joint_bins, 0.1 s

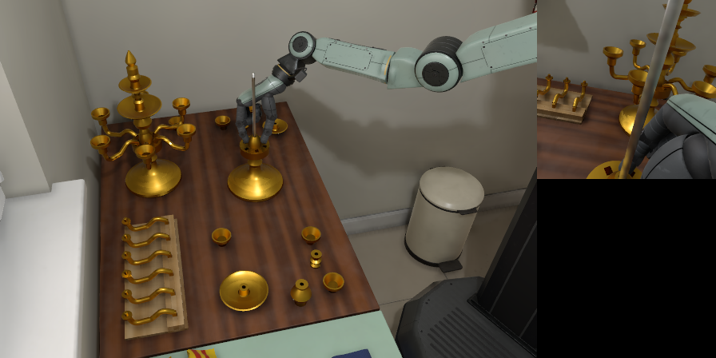R joints 68 49 39 39 -65 -31, 502 -613 163, 27 30 -91, 78 -63 2, 15, tips 20 32 149, 21 77 150, 8 54 76, -13 52 68. Torso joints 722. Base. Camera 1131 273 1009, -45 -58 -68, -80 60 0

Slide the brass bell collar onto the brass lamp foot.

128 127 131 127 128 131 33 128 128 128 128 128 128 128 128 128 128 128 128 128 128 128 128
